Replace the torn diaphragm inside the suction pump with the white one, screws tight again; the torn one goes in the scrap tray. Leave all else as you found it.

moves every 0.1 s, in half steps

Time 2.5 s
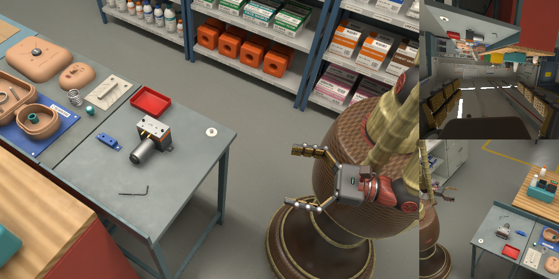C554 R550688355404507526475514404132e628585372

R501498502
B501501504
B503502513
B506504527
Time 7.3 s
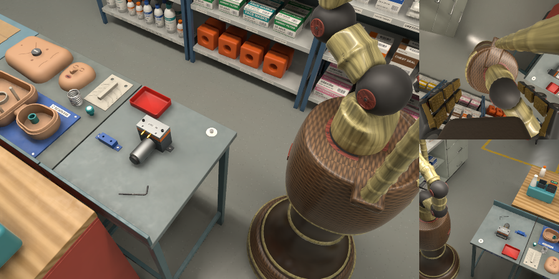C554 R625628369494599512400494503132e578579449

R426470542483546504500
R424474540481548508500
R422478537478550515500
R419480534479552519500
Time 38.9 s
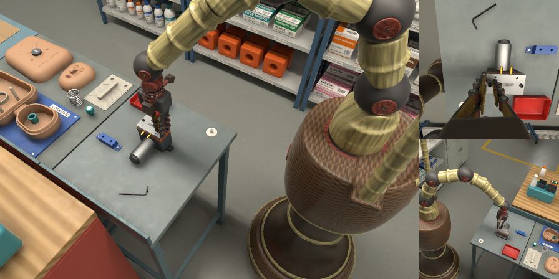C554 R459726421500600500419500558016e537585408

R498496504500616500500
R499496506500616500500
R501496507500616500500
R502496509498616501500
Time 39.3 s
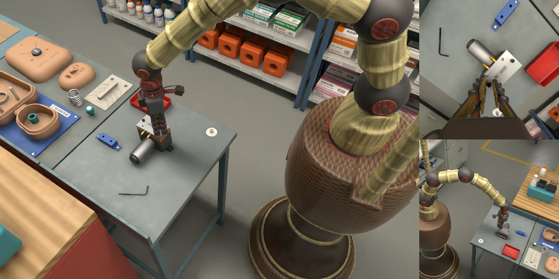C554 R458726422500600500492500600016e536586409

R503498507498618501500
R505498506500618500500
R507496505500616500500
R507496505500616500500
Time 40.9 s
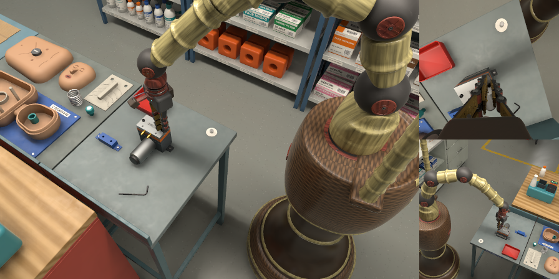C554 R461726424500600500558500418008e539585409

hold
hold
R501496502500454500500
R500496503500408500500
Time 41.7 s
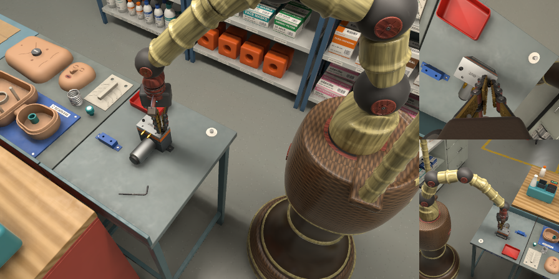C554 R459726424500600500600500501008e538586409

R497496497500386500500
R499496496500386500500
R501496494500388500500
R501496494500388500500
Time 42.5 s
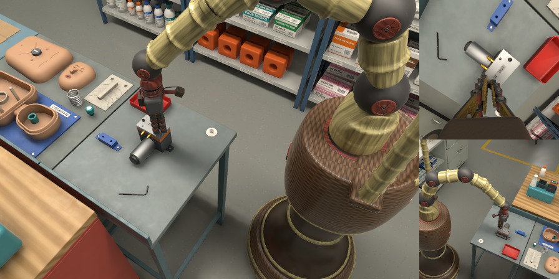C554 R458726422499600500489500599008e537586409

R508496494500388500500
R509496495500388500500
R510496497500386500500
R510496497500386497500
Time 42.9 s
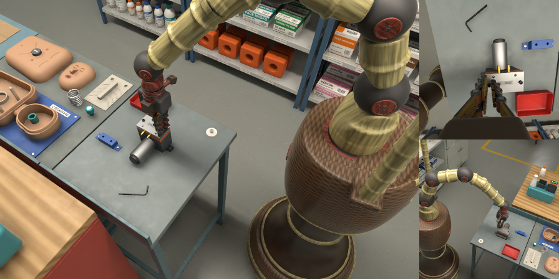C554 R459726421499600500413499549008e537585408

R512498498502388499500
R510498500500388500500
R511498501500388500500
R510498502502386499500
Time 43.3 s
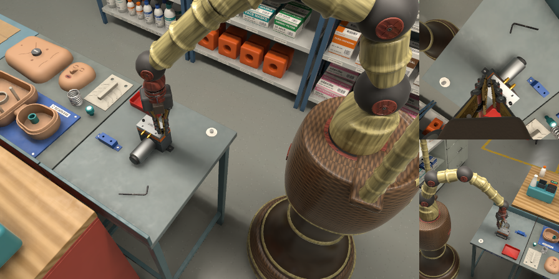C554 R460726421499600500402499479008e538585408

R511498504502388499500
R509498505502396499508
R505498503500434500500
R504498502
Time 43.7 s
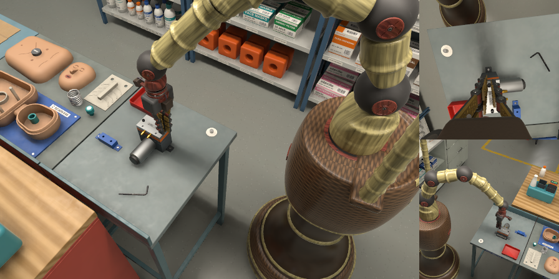C554 R461726422499600500440499420008e538584408

hold
hold
hold
hold
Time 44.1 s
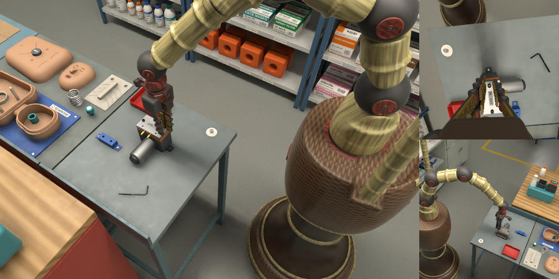C554 R461726422500600500440500420016e538584408

R501496502500500500500
hold
hold
hold
R498484504500534500500
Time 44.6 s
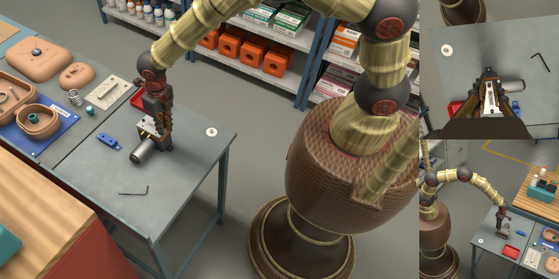C554 R461726422500600500440500420016e538584408

R493474508500570500500
R490478510500592500500
R489492512500602500500
R487498513500606500500
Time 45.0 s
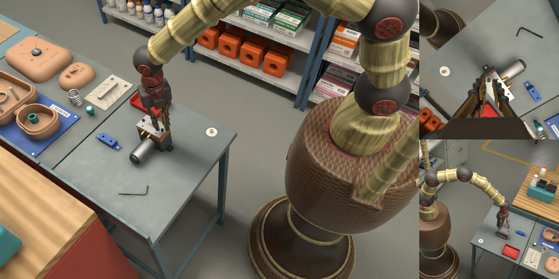C554 R459723424500600500404500471016e538584409

R487496513500606500500
R489496512500606500500
R489496512498608501500
R489496512500608503500
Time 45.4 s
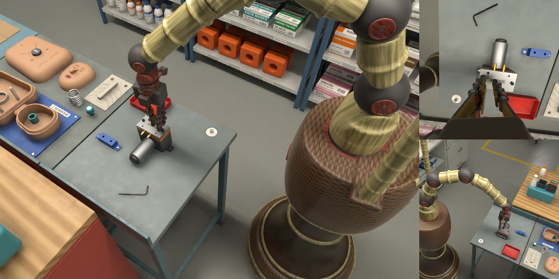C554 R455723426500600500412500548016e535586410

R489496512500606500500
R489496512500606500500
R489496512500606500500
R490496513500606500500
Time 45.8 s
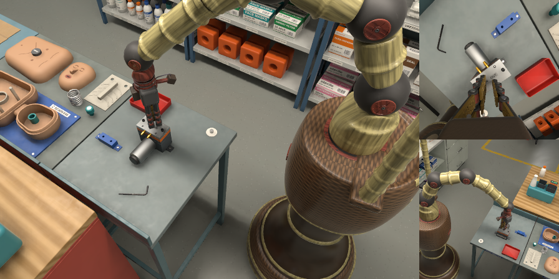C554 R452723428500600500473500596016e534587411

R490496513500608500500
R489496512501608502500
R488496510501606502500
R489498512498606501500
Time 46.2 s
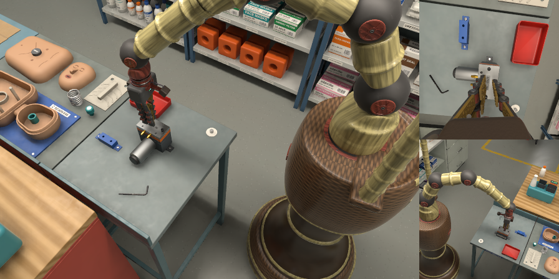C554 R449723431500600500550500586016e532589413

R490498513498606501500
R489496512500608500500
R488494510500608500500
R489496512500606500500
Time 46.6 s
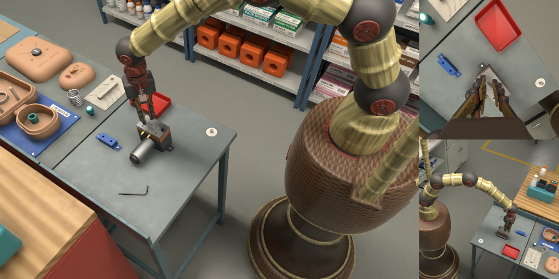C554 R446723433501600500597499524016e529591414

R489498512501606502500
R489502512501602502500
R492508509498590501500
R496504508498554501500
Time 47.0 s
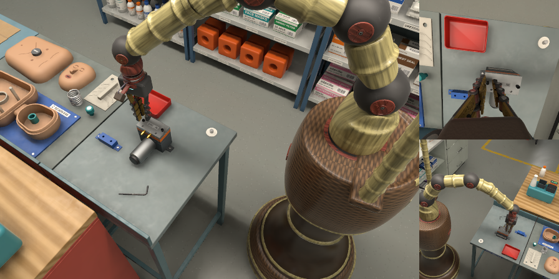C554 R443724435501600500588499452016e527593415

R501498504501520502500
R503496500
hold
hold
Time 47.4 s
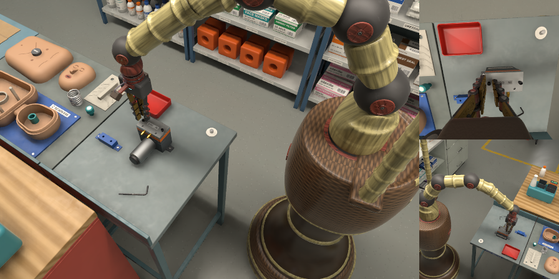C554 R443725435500600500583500444016e527593415

hold
hold
R504504502
R503512500500500500491
R503510500
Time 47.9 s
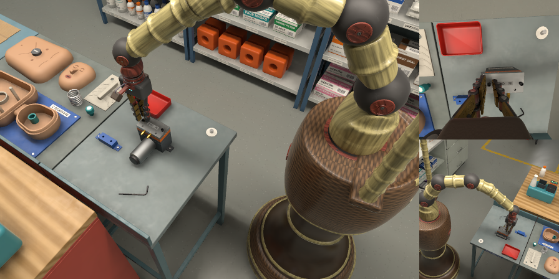C554 R443726435500600500583500444016e527594415

R503500500
hold
hold
hold
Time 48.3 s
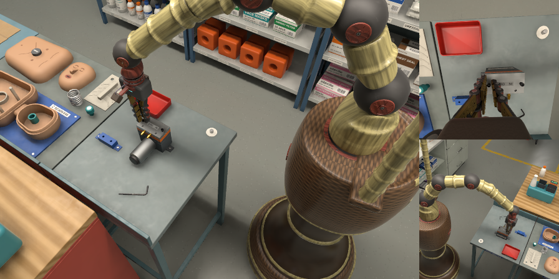C554 R443727435500600500583500444009e527595415

hold
hold
R503496500500492500497
R501496502500450500500
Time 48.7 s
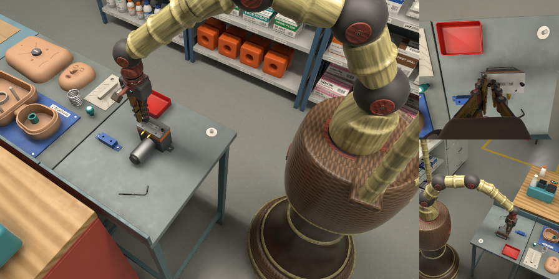C554 R443727435500600500584500446008e527594415

R498496501500406500500
R498496501499386498500
R497496500499384498500
R499496498500384500500
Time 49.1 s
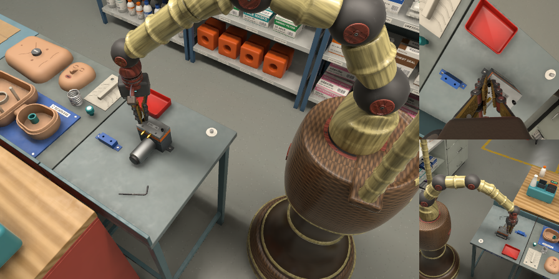C554 R442727436501600500598499520008e526595416

R497496497498382501500
R499496496498382501500
R501496494500382500500
R501496494500382500500
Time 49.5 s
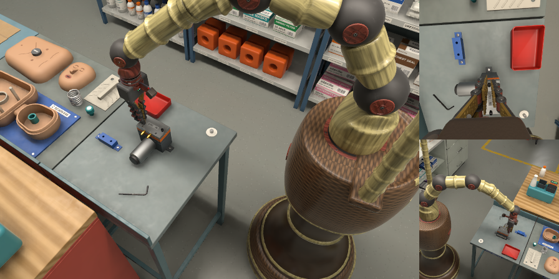C554 R441727435500600500547500588008e525595415

R502496493500382500500
R504496492500382500500
R505496493500382500500
R508496494499384498500
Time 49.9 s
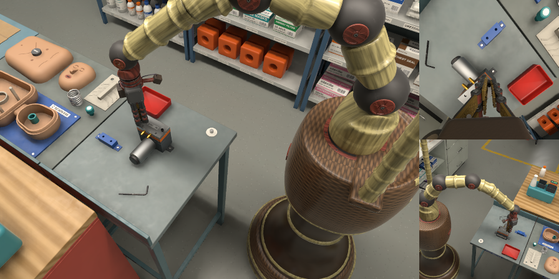C554 R441727434500600500462500592008e525595415

R508496494499384498500
R509496495500382500500
R510496497500382500500
R510496497500382500500
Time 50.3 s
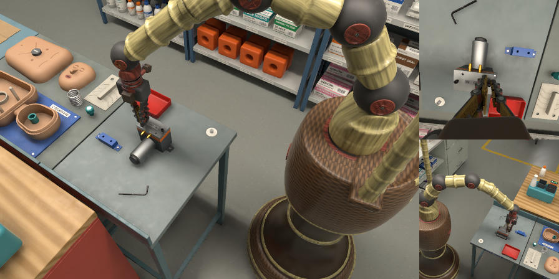C554 R442727433500600500405500530008e526594414

R510496500499382498500
R510496500499382498500
R510496502500384500500
R510496502500384500500
